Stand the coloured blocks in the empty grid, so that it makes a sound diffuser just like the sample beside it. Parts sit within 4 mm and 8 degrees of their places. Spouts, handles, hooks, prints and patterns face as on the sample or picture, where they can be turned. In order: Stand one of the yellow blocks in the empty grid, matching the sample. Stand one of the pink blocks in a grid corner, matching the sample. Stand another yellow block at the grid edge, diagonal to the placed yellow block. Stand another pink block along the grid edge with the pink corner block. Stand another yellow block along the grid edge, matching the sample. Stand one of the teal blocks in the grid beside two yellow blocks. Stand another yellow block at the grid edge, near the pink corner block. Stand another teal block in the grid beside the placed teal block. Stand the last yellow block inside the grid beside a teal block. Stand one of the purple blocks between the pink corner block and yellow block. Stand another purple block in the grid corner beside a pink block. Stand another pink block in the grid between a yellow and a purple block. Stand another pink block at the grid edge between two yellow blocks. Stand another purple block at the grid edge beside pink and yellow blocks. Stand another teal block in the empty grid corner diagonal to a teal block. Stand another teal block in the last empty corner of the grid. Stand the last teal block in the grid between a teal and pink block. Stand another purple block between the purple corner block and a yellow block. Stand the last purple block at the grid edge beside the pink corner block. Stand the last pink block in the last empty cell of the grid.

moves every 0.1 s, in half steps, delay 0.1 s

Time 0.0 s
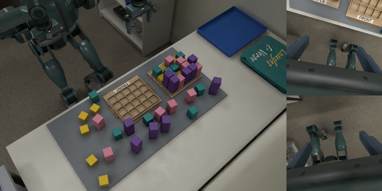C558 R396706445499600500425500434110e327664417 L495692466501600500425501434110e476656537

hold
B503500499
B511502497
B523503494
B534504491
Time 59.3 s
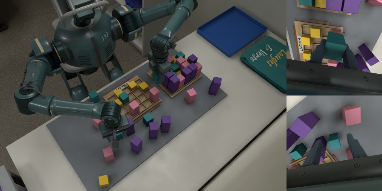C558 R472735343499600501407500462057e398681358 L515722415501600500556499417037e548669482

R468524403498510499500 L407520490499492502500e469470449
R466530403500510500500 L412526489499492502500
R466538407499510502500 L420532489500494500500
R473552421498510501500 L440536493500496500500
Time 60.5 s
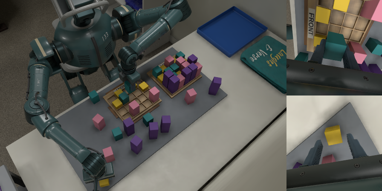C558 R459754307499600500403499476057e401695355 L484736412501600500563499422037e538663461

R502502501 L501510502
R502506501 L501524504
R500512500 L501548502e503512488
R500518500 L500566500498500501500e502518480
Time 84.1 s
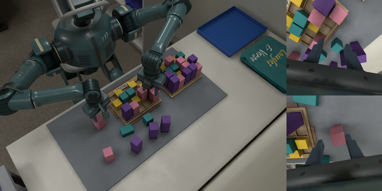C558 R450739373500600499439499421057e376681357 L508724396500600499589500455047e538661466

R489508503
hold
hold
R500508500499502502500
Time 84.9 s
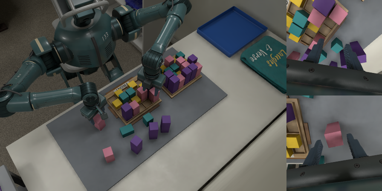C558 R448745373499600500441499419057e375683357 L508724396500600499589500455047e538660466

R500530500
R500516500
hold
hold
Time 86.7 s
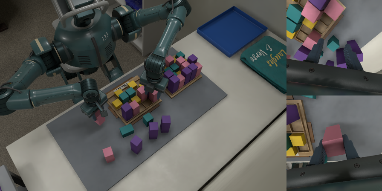C558 R450738375499600500437499422037e376679358 L512726392500600499591500459047e537662462

R544446571500510500500e559454519 L530516454498474499500
R551472583500510500500e573460521 L532516455498474499500
R555494591500510500500e580466525 L532516453500474500500
R557510591501510498500e583476528 L530516454501474498500
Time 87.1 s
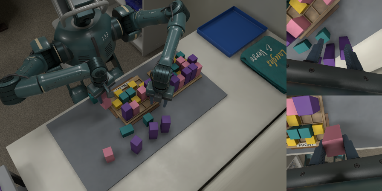C558 R460725393499600499431499428037e394667364 L519729381500600499598500480047e534666453

R557516591501512498500e587482531 L529514456501476498500
R552518586502510499500e583486536 L526512462498480499500
R550518581502508501500 L522512469498482499500
R541514566500508500500 L515508477500486500500
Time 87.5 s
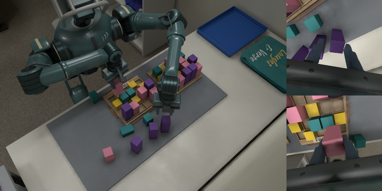C558 R471728410499600499426499433037e408664370 L525732372500600499600500495047e532669447

R528510546501506498500 L508504486500492500500
R514504523 L504502493
R506502508
hold
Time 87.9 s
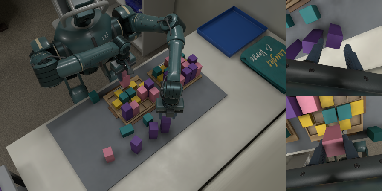C558 R478730421499600500423499437037e419663376 L527734369500600499600500502047e531671444

R500500500
hold
R498506499 L500502500
R498516499 L498504499500498500500
R501536498 L498510499501498498500
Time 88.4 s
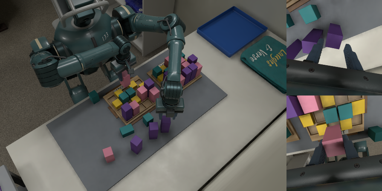C558 R478731421499600500423499436037e419663376 L527734369500600499600500502047e531671444

R500558500e514516496 L498516501
R500564500 L499522502
R500552500 L500522500
R500536500 L500522500
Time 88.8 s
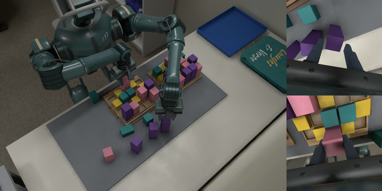C558 R477742421499600500423499436037e421667375 L527737369501600499600499503047e531672444

R500524500 L500522500
R500518500500502500500 L500520500
R500514500 L500514500
R500508500 L500508500
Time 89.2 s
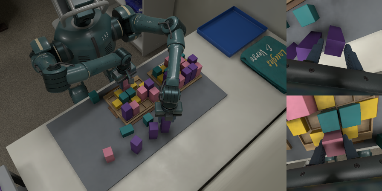C558 R477749421499600500422499437037e423670374 L527742369501600499600499503047e532674443

hold
R500500500
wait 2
R500500500500500500519 L500500500498500499460
L500500500498500499460
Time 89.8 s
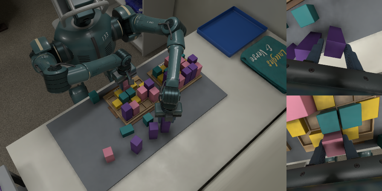C558 R477749421499600500422499437037e424670374 L527743369501600499600499503047e532674443

L500500500500500500460
L500500500500500500462
hold
hold
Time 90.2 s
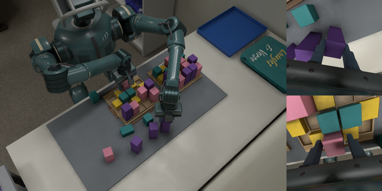C558 R477749421499600500422499437056e424670374 L527743369501600499600499503037e532674443

R500498500 L500494500
R500490500 L500484500
R498478499 L501468498500504500500
R496466501502500501500 L500450500500514500500
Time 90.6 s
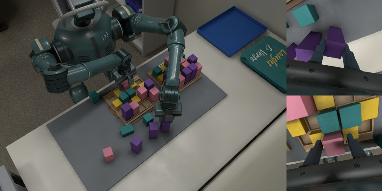C558 R477748421499600500422499437056e423669374 L527740369501600499600499503037e532673444

R490452497503500503500 L500432500500524500500
R483438495505500506500e470478497 L500416500502532501500
R465442492507500506500 L495408503502536501500
R444458486507500506500 L491406508500538500500e481468507
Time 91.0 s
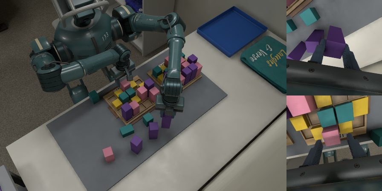C558 R474737420497600503422499437056e416666373 L526725369501600499598499483037e529668445

R430484482507500506500 L477416521500536500500e486462519
R425508480507502506500 L460432536500536500500
R425528478508502507500 L446458551500538500500
R429538479508500507500 L437490559500538500500
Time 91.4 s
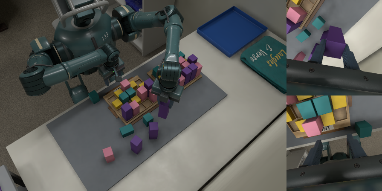C558 R459734416493599508422500438056e402668365 L520708375501600498590499456037e529661451

R430540482507500506500e443524475 L434514562502536501500
R434536483505500506500e443520480 L434526562502536501500
R442532483505500506500e449522483 L438528557502532501500
R452526486505500506500 L449524548500528500500
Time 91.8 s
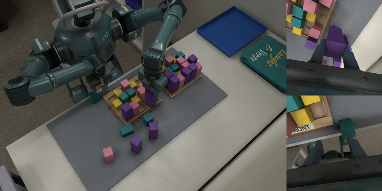C558 R444743412489598514422500438056e389673360 L506711388501600499574498432037e532658460

R465520490503500503500 L460518536499522502500
R479512494501500502500 L474512524501514502500
R490506497501500502500 L486506513e499494504
R496502499 L496502505500502500500
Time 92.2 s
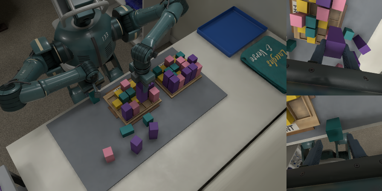C558 R437746410487598516422500438056e384676359 L498714395500600499564499423037e534659462

L500500500
hold
hold
hold
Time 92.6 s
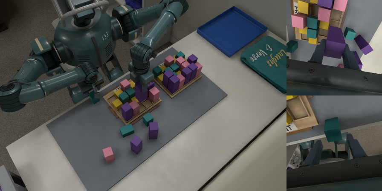C558 R437747410486598516422499438056e384676359 L498715396500600499563499422037e534658462

R500502500 L499510502
R500506500 L498522501
R500510500500502500500 L499542502502498501500
R502512501 L499562502
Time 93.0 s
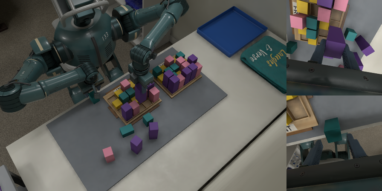C558 R437748410486598516421499438056e384677358 L497720396500600499563499423037e535659461

R502516501 L500572500
R500516500 L500568500
R498516499 L500554500e505514491
R500516500 L500538500e500508494
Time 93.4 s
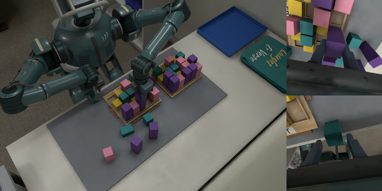C558 R437751410487598516421499438056e385678358 L498733396500600500564500423037e537664459

R500516500 L498526499e502506494
R500516500 L500520500e504506495
R500512500 L500516500
R500508500 L499514502
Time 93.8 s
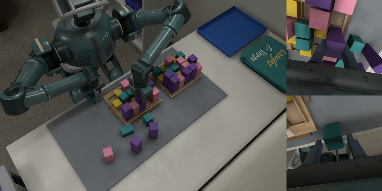C558 R437755410487598516421499438056e386680357 L498739396500600499563499423037e537665457

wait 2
R500500500
hold
R500500500500500500460 L500502500500500500520
R500500500500500500460
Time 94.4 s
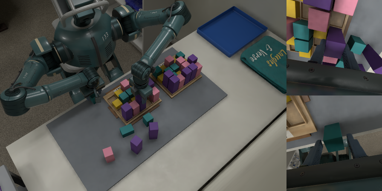C558 R437755410487598516421499438056e387680357 L498740396501600499563499423038e537666457

R500500500500500500460 L500500500
R500500500500500500460
R500500500500500500490
R500500500500500500490
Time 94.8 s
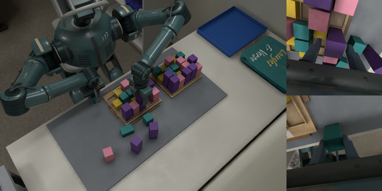C558 R437755410487598516421499438037e387680357 L498740396501600499563499423057e537666457

R500500500500500500490 L500498500
R500496500 L500488500
R500490500 L501474498
R502482501 L501462496500496500500
R504476499 L504456493500492500500
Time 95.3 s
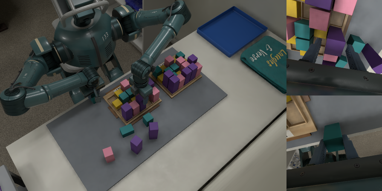C558 R437754410486598516421499438037e386679357 L498736396501600499564499423057e537664458

R511466499 L506466487500480500500
R515460498e501478511 L506482485500468500500
R523460498500498500500e509476511 L509490484500464500500e487488496
R530462498 L509492482500462500500e487488494
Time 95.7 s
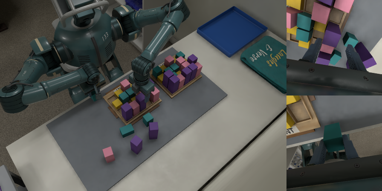C558 R439747410487598516421499439037e386676359 L499730393501600499574499433057e535662458

R537466496 L510492480500462500500e488490492
R540472497 L509496482500464500500e488494492
R545474496 L509496482500464500500e488494490
R545476496500498500500 L510498480500462500500
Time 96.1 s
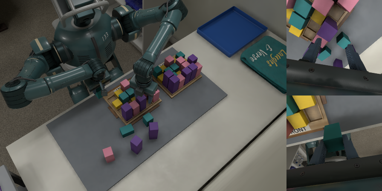C558 R447740409486598516422499438037e391673361 L501729389501600499590499457057e532660457

R543480496 L510500480500462500500
R540482497 L509502482500464500500
R534486497 L509504482500464500500
R528488498 L509508482500464500500
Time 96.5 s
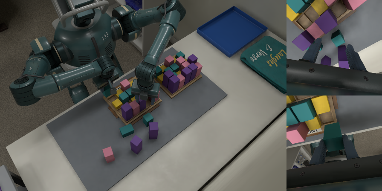C558 R458734408486598516422499437037e400671363 L503728385501600499599499488057e529660453

R517492499 L507510481498464499500
R511496499 L506512485498464499500
L508514488500462500500
L507518490500462500500
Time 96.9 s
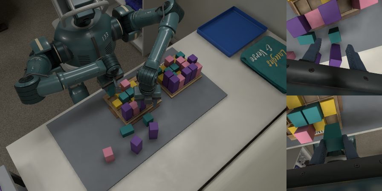C558 R461733408486598516422499437037e403671364 L505731381501600499599499516057e528660451

L505518489500464500500e486496490
L503518490500464500500e495504490
L502520492498464499500e507514492
L504524495500466500500e506514493
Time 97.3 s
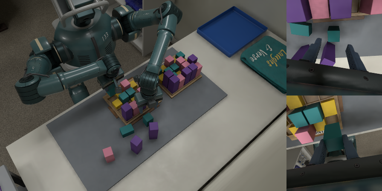C558 R461733408486598516422499437037e402671364 L506735379501600499590500543057e527661449

L503534497500476500500e501514488
L502542494500486500500e508522486
L501540496e516530488
L502532499e512522493
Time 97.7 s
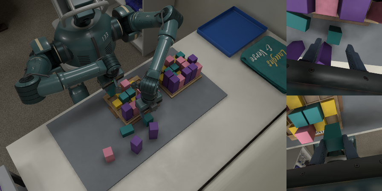C558 R461733408486598516422499437037e402671364 L506742378501600499582500557057e528664446

L500518500e505510497
Le502502499
hold
R500500500
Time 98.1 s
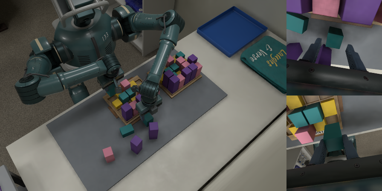C558 R461733408486598516422499437037e402671364 L507746377501600499582500557057e529667445

R500502500
R500510500500498500500 L500502500
R499524502 L499506502
R499548502 L499514502
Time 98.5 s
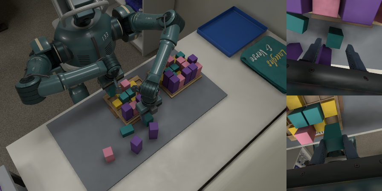C558 R461735408486598516423499436037e403672363 L507746377501600499582500557057e530667445

R500566500e509526490 L499520502
R501558498e508520494 L500522500
R500542500e506514495 L500522500
R500528500e504510495 L500522500
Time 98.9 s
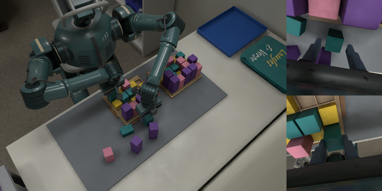C558 R461747408486598516423499436037e405676362 L507751378501600499582500557057e530669445

R500520500 L500522500
R500516500 L498518499
R500514500 L500512500
L500506500
